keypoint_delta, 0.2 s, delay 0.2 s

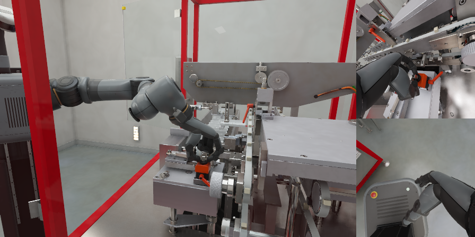R -760 875 682, 43 69 58, -3 65 -75, 96, tips 17 -13 122, 29 106 124, 6 107 125, -18 107 121. L 72 259 589, 1 100 0, -93 0 -37, 6, tips 13 -30 107, 25 -62 109, 6 -45 64, -14 -42 57. Camera 1356, 0 23 97, 100 -1 0

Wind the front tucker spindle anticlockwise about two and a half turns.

R500500500 L500502498506500499488500505t509481490i499518489m500500500r500499500
